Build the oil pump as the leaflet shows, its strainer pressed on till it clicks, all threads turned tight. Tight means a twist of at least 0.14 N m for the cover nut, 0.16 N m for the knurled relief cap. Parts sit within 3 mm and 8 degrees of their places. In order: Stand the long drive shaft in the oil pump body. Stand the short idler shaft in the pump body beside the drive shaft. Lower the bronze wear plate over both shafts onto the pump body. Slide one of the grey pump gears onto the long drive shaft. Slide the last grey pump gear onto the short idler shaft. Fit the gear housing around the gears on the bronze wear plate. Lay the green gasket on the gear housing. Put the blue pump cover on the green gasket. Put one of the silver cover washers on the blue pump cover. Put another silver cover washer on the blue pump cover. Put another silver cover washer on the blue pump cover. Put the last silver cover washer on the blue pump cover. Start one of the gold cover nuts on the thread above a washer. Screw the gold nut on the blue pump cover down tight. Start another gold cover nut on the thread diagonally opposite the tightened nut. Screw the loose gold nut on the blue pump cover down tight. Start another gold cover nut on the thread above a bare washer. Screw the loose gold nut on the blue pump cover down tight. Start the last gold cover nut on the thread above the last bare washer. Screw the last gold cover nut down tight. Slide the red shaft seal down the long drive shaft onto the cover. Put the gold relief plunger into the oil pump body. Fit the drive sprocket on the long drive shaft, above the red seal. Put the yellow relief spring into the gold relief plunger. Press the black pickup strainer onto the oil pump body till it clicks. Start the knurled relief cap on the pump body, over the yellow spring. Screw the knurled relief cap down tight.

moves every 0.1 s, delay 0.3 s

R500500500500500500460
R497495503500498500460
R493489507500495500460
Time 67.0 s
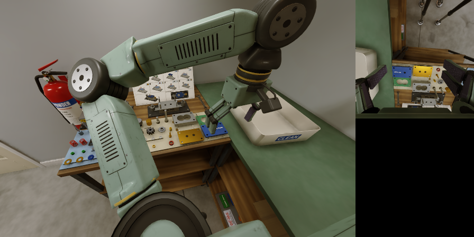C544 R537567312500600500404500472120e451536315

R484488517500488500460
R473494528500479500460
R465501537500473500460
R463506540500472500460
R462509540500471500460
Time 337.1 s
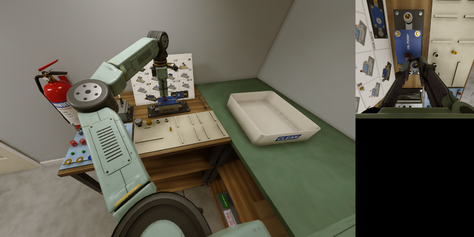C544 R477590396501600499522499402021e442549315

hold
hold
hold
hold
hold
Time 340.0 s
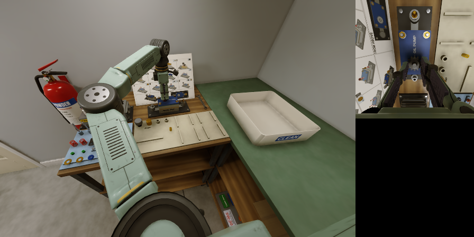C544 R477598400500600500522500402029e443553318

R511505452
R511510452
R511515452
R510519454499499500500
R509525460e483511484
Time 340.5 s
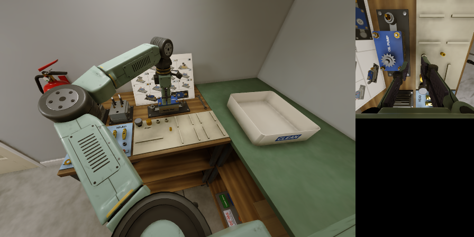C544 R482594379500600501521501402029e431548306

R508528467
R505524481
R502518492
R500510498
R500504499
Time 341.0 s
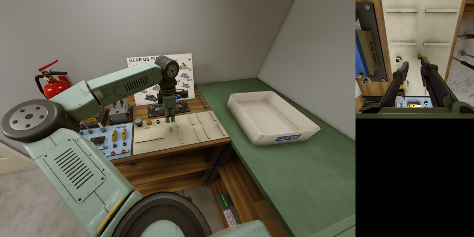C544 R487604359499600501522501403029e421552295

hold
hold
hold
hold
hold
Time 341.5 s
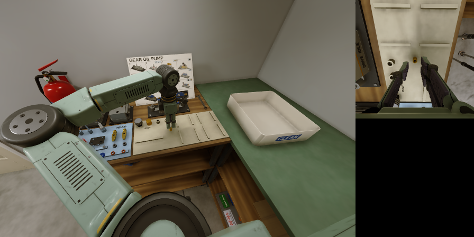C544 R488610355500600500522500403029e420554295

R500504500
R500509500
R500516500
R500521501
R500517501
R500509500
R500503499
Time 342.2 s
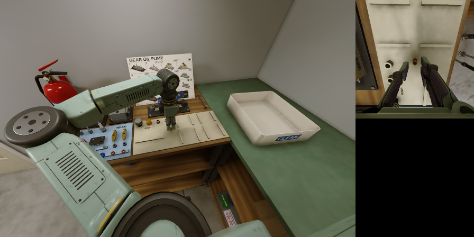C544 R487615355500600500522500403029e420556295

hold
hold
hold
R500500500500500499480
hold
R500500501500500500500
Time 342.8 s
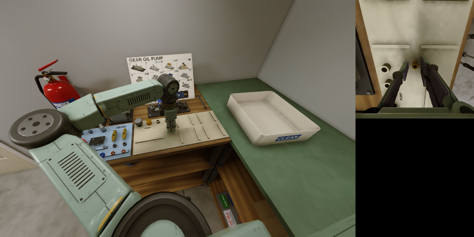C544 R487619355500600500522500403029e419558295

hold
hold
hold
hold
hold
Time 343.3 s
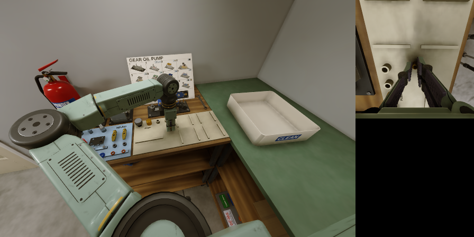C544 R487619355500600500522500403012e419558295

hold
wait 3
R500496500
R501488502
R504480511
R509474525
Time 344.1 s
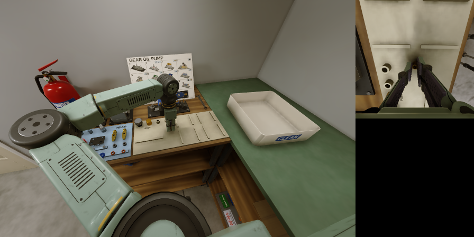C544 R487619355500600500522500403011e419558295

R513473536
R515475544
R517478548
R517482549
R517485549
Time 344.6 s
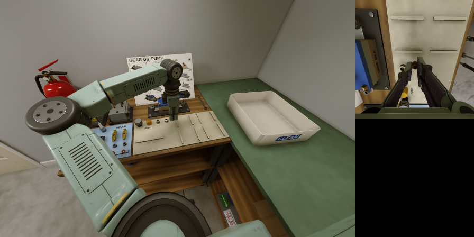C544 R492607367500600500522500403011e426554302

R518487551
R517493549
R517499549
R513507539
R508513523
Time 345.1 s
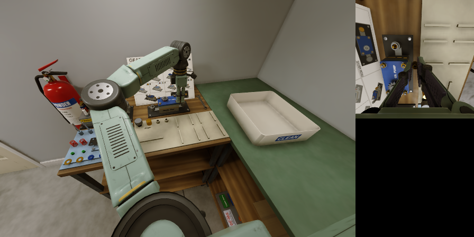C544 R501598393501600499522499403011e447551319

R502513510
R500507504
R500502501
hold
hold
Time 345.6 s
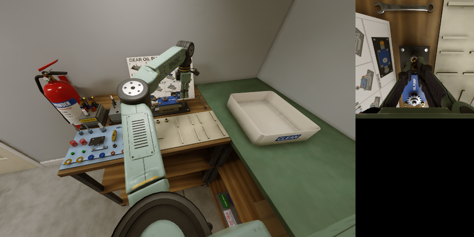C544 R506602407500600499522499403011e464555329

hold
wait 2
R500502500
R500504500
R499506500
R499508500
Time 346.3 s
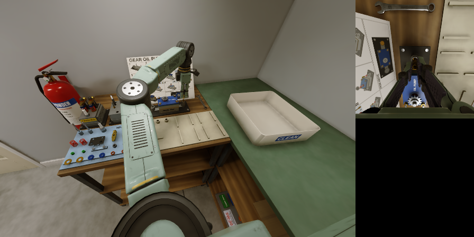C544 R506602407500600500522500403011e463555329

R500510500
R500511500
R500511500
R500510500
R500508500
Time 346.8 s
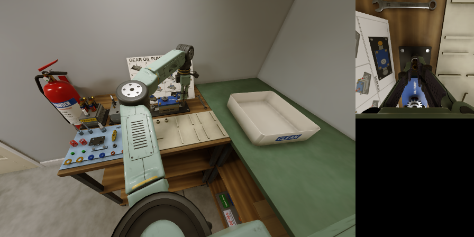C544 R506606408500600500522500403011e462557329

R500506500
hold
hold
R500502501
hold
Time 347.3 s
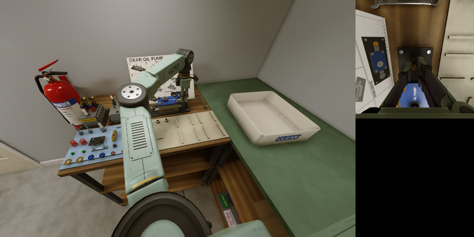C544 R506610408500600500522500403011e462559329

hold
R499502500
hold
R500502499
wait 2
R501502500
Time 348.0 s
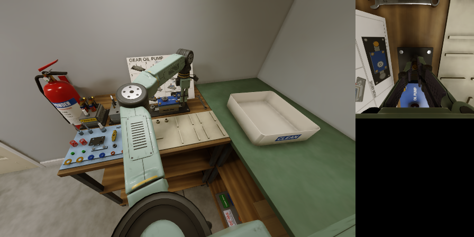C544 R506610408500600500522500403011e462559329

hold
hold
R500502501
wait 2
R499502500
hold
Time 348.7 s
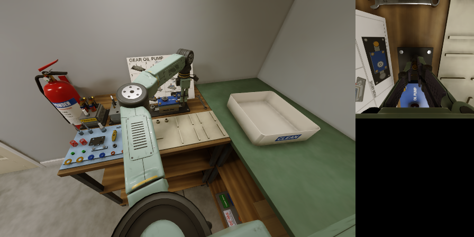C544 R506610408500600500522500403011e462559329

hold
R500502500
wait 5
R500503500500500500540
hold
hold
R500500500
hold
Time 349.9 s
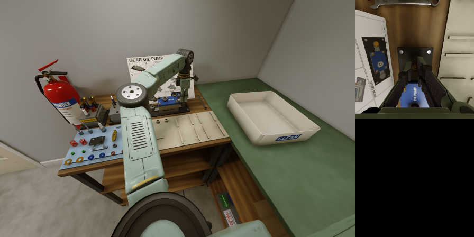C544 R506610408500600501522500403011e462559329

hold
hold
hold
R500495500
R500487500
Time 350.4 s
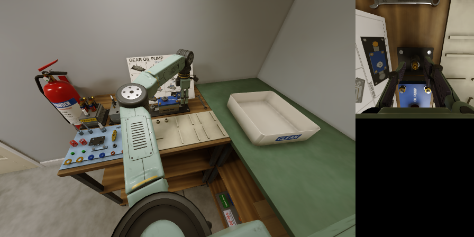C544 R506610408500600500522500403047e461559329

R496479497
R489473493500499500500
R478474485500496500500
R465479476500494500500
R456486470499493500500
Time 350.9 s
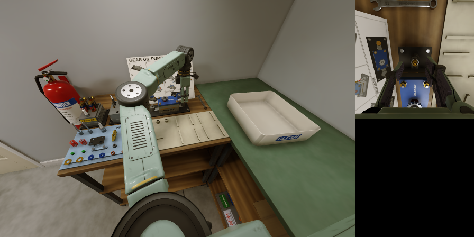C544 R505605407500600500522500403051e462557328

R453491469499493500500
R454495468499493500500
R453498467499492500500
R453500468499492500500
R454502469499493500500
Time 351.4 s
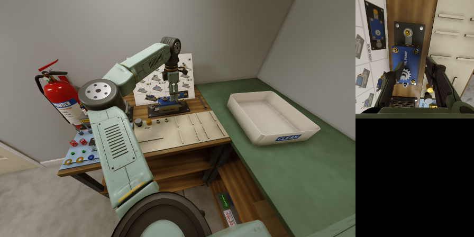C544 R487595395500600501532501405051e443550317

R454504469499493500500
R453507468499493500500
R456510470500493500500
R458515471500493500500
R467518477499495500500
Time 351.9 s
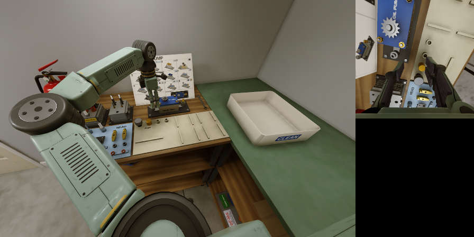C544 R462596377500600500545500411051e423549297

R481519487499497500500
R493514495
R498507499
R499502500
hold
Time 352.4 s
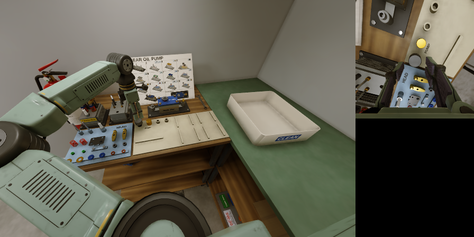C544 R443603364500600501554500416051e413553280

hold
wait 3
R500504500
R500508500
R500513500
R500516500
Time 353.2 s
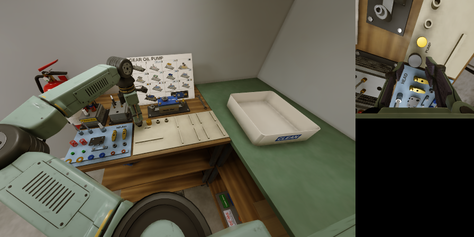C544 R443605364500600500554500416051e412554280

R500517500
R500515500
R500512500
R500507499
R500503499
